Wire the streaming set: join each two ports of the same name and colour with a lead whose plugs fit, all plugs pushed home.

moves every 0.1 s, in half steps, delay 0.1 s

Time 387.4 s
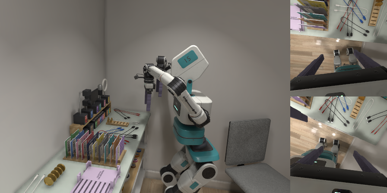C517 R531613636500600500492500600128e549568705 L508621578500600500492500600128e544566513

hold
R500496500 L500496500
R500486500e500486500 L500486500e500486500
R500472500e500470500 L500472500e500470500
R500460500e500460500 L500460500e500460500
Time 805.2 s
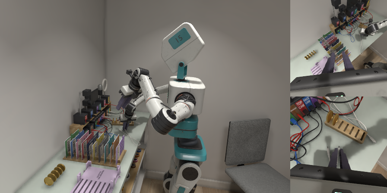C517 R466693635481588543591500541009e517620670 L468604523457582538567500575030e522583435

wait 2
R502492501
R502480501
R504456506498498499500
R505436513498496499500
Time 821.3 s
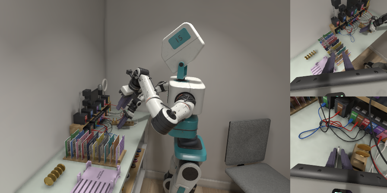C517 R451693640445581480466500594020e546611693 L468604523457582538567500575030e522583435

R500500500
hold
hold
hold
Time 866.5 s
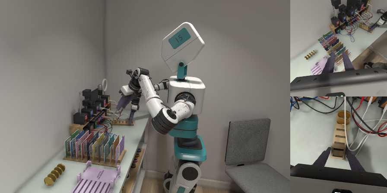C517 R474690663479598499495500600067e554607697 L468604523457582538567500575030e522583435

R500508500
hold
hold
R500500500500500500493
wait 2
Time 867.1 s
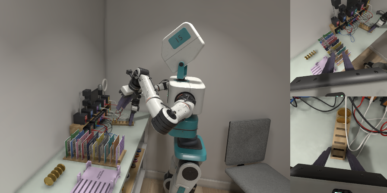C517 R474692663479598499495500600067e554607697 L468604523457582538567500575030e522583435

hold
hold
hold
R500500500500500500491
hold
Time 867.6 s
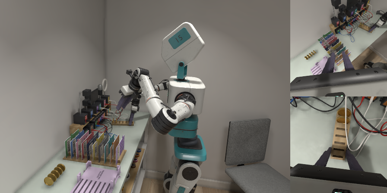C517 R474692663479598499495500600059e554607697 L468604523457582538567500575030e522583435

hold
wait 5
R499500497500502500500
R496500494500504500500
R494500489500508500500
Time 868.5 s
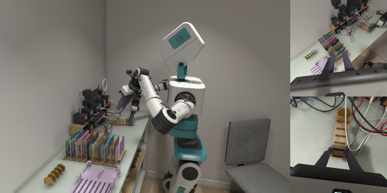C517 R474692663479598499495500600059e554608697 L468604523457582538567500575030e522583435

R491500485500512500500
R490500483500514500500
R489500485500514500500
R489500485500514500500
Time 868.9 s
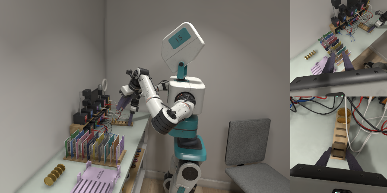C517 R473692660479598501503500600059e551609696 L468604523457582538567500575030e522583435

R491500485500514500500
R494500489500510500500
R496500494500506500500
R497500497500504500500
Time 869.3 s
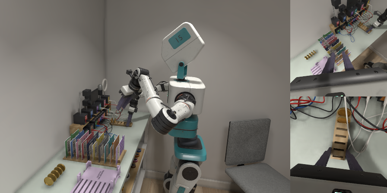C517 R471692657480598503513500599059e547611694 L468604523457582538567500575030e522583435

hold
hold
R500500500
R500500500500500500510
R500500500499500502509
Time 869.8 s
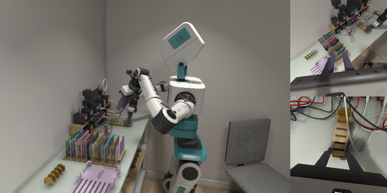C517 R471692657480598503515500599059e547612694 L468604523457582538567500575030e522583435

R500502500
hold
R500500500
R500490500
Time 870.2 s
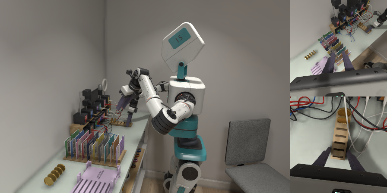C517 R471692657479598503515500599068e547611694 L468604523457582538567500575030e522583435

R500478500
R499460502
R501444503
R503428508e506466511
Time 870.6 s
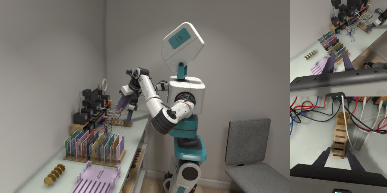C517 R471685657479598503515500599068e548610694 L468604523457582538567500575030e522583435

R503420512
R504414517
R505410519
R504410521
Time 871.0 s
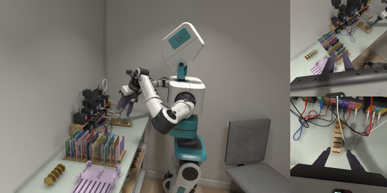C517 R471667660479598503515500599068e550603697 L468604523457582538567500575030e522583435

R502416520
R504438517
R502460510
R500480504
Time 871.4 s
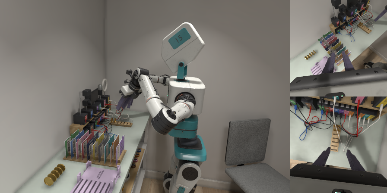C517 R472651664479598503515500599068e551598698 L468604523457582538567500575030e522583435

hold
hold
hold
R496502483501500503494
R493502465502500505481
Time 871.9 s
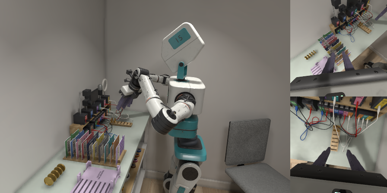C517 R472649664479598503515500599068e551597698 L468604523457582538567500575030e522583435

R490504437501500507500
R487506414502500512468
R485510402503500514500
R484512400503502514491e440514472
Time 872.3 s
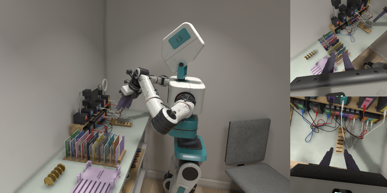C517 R470650651473596504515500599036e545600696 L468604523457582538567500575030e522583435

R482516399501502513500e433518463
R478516399501500513500
R475518400501500513500
R470518402503500514500
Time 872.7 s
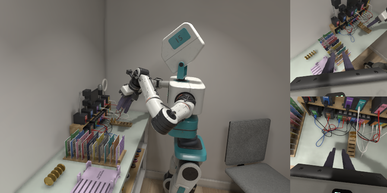C517 R465654626462592506516500599027e526606684 L468604523457582538567500575030e522583435

R462520405503500514500
R454520409501500513500
R445520415501500513500e445516426
R436518420503498514500e451510427
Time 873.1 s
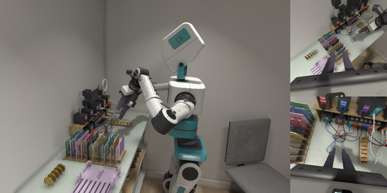C517 R458658607454589508516500599027e515611672 L468604523457582538567500575030e522583435

R427518427502498516500e459510428
R418522437502500516500e468514432
R410526455503500514500e475510441
R406532471501500513500e482508451
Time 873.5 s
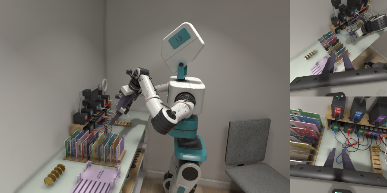C517 R442662591445583510516499599027e505614655 L468604523457582538567500575030e522583435

R402534486500500515500e489510460
R403540502501500513500e495516465
R412550512502498512500e497516471
R423554517501498509500
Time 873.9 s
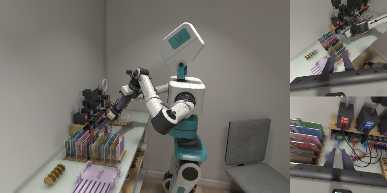C517 R422670587437577511517499599027e502616644 L468604523457582538567500575030e522583435

R444546515
R465534511
R483516508501500503500
hold
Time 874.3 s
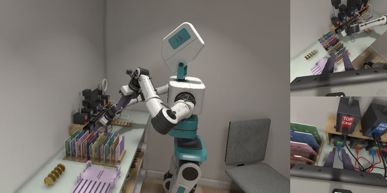C517 R409680589435575511516500599027e501619638 L468604523457582538567500575030e522583435

hold
hold
R499502502
R497506503498500499500
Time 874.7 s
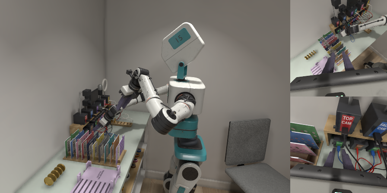C517 R408681589434574512516499599027e501619638 L468604523457582538567500575030e522583435

R492510503
R486516503
R481520503
R481520503498500499500
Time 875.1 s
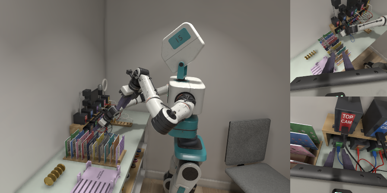C517 R406683590434574511516500599027e501620637 L468604523457582538567500575030e522583435

R483518504
R486516503
R489512500
R493508501
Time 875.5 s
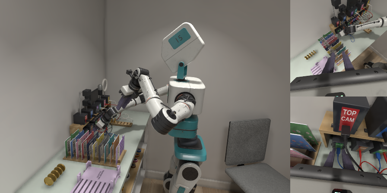C517 R403687591435575510516501599027e501621633 L468604523457582538567500575030e522583435

hold
R500500500
R501498498500500500473
R500500500
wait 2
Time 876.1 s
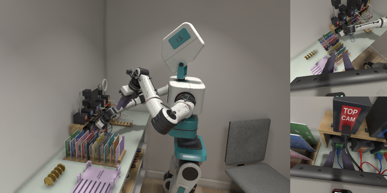C517 R402688591434575511517501599027e501621632 L468604523457582538567500575030e522583435

hold
hold
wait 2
R495500502501500503500
R489498504
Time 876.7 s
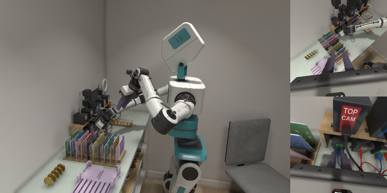C517 R402688591434575510516501599015e501621632 L468604523457582538567500575030e522583435

R482498507502500505500
R475496509503500508500
R473496512504500511500
R470496513
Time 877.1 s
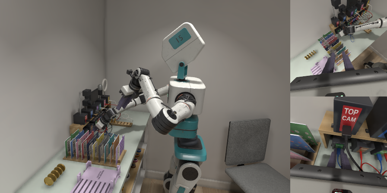C517 R401688591434574511517500599015e501621631 L468604523457582538567500575030e522583435

R478496510501500507500
R486496507500500504500
R497496503499500502500
R503498499
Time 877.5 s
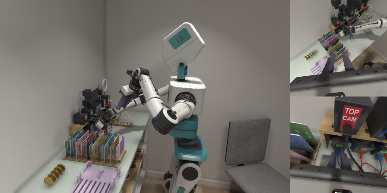C517 R401688591433574511516500599015e501622631 L468604523457582538567500575030e522583435

R505498498499500502500
R505498498500500500500
hold
hold
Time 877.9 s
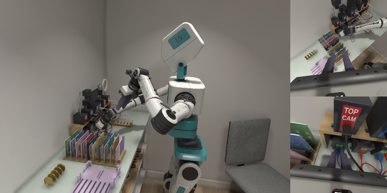C517 R401688591433573511516500599015e502622632 L468604523457582538567500575030e522583435

R500496500e496492500
R497496501502500501500e496492498
R489496504501500503500e498496495
R483496508502500505500
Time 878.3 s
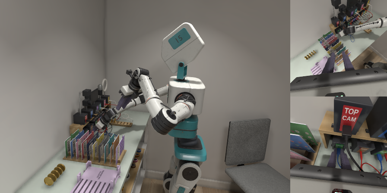C517 R401688591433574511516500599015e501621632 L468604523457582538567500575030e522583435

R476496511503500508500
R470494515502500510500
R465494515502500510500
hold
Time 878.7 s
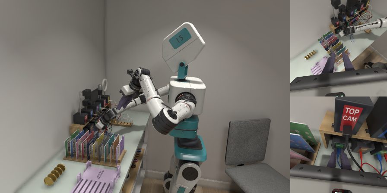C517 R401688591433573511516499599015e501621631 L469604523457582538567500575030e522583435

R476496511501500507500
R488496508500500504500
R497496503498500504500
R505498498499500502500
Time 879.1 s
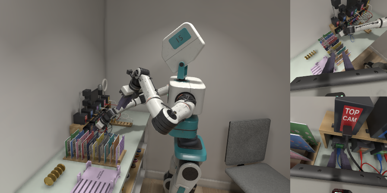C517 R401688591433574511516500599015e501621632 L468604523457582538567500575030e522583435

R505498498
R505498498500500500500
hold
hold
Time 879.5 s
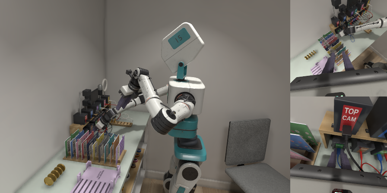C517 R401688591433573511516500599015e501622632 L468604523457582538567500575030e522583435

R503496499
R497496501501500503500
R489496504
R483496508502500505500
R476496511503500508500
R470494515
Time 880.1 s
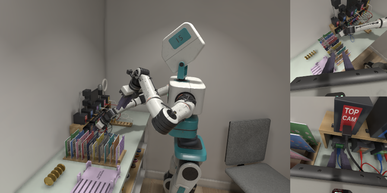C517 R401688591433573511516500599015e502622631 L468604523457582538567500575030e522583435

R465494515502500510500
R464494517
R475496513501500509500
R486496507500500504500
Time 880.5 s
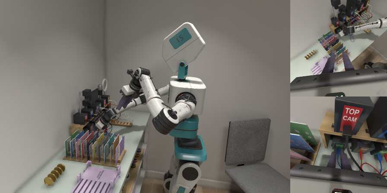C517 R401688591433574511516499599015e501622630 L469604523457582538567500575030e522583435

R497496503501500503500
R503498499499500502500e498496506
R505498498
hold
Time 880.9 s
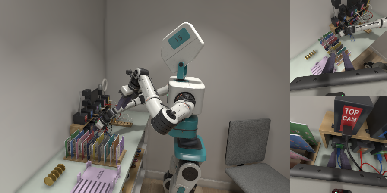C517 R401688591433574511516500599015e501621632 L468604523457582538567500575030e522583435

hold
R508498497
R510498498
hold
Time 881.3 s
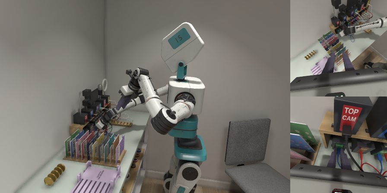C517 R401688591433573511516500599015e501621632 L468604523457582538567500575030e522583435

R512498497
hold
hold
hold
R511496496
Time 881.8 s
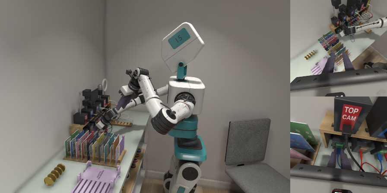C517 R402688591433573511516500599015e502621633 L468604523457582538567500575030e522583435

R512496497
R515496496
R518496494
R515496496
R511500500
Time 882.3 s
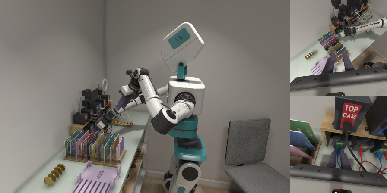C517 R404687590433573511516500599015e502622634 L468604523457582538567500575030e522583435

R509504499
hold
hold
hold
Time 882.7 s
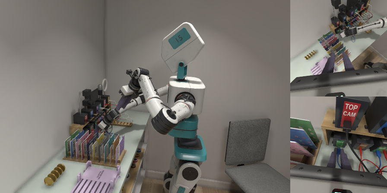C517 R406688590433573511516500599015e502622635 L468604523457582538567500575030e522583435

R496500500500502500500
R490500502
R485500504
R483500504
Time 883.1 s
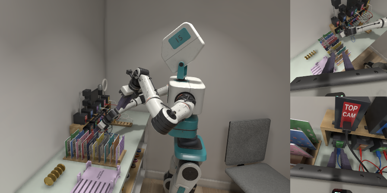C517 R404688590433573511517500599015e502622634 L468604523457582538567500575030e522583435

R482498506501500503500
R482496507
R478496510502500505500
R473496512503500508500
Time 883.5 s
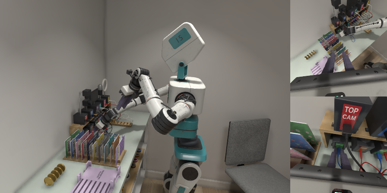C517 R402688590433574511517500599015e502622632 L468604523457582538567500575030e522583435

R472496514
R472494514
R480496511
R491496507500502504500
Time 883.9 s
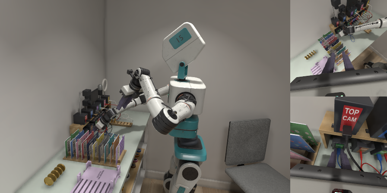C517 R401688591433574511516500599015e501621631 L468604523457582538567500575030e522583435

R501498503499502502500
R508498497500500500500
R510498498500500500500
hold
